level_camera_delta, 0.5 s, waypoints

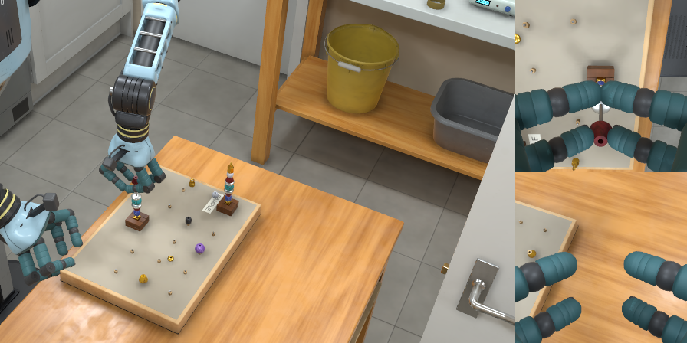R -222 965 824, 70 71 -6, -9 0 -100, 27, tips 19 -22 109, 19 22 109, -19 22 109, -19 -22 109. L -166 1059 1101, -5 99 -10, -91 0 42, 0, tips 19 7 108, 19 -7 108, -19 -12 109, -19 12 109. Base. Camera 2086, 6 67 74, 100 -8 0

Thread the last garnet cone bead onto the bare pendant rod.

R500500500500500500501t500500500i500500500m500500500r500500500 L500507500500500500501t500499499i500501500m500503499r500497498 B500500500
